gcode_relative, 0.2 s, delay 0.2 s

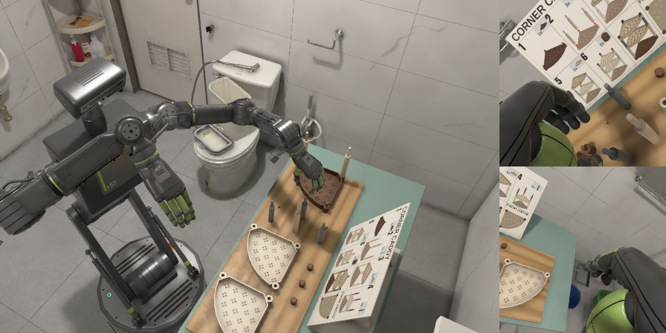R 426 -21 492, 0 0 -100, 100 0 0, 96, tips 15 -12 123, 21 106 124, 4 106 125, -13 107 122, -28 104 102. L 504 445 213, -1 0 -100, -99 -15 1, 40, tips 15 -20 125, 21 -75 126, 4 -75 125, -13 -75 122, -28 -77 109. Base. Camera 992 -341 1338, -46 48 -75, 72 70 0

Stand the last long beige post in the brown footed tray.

T2 G91 G1 X4.6 Y-16.9 Z-5.4 A-0.2 B-0.1 C-4.5 S40.4
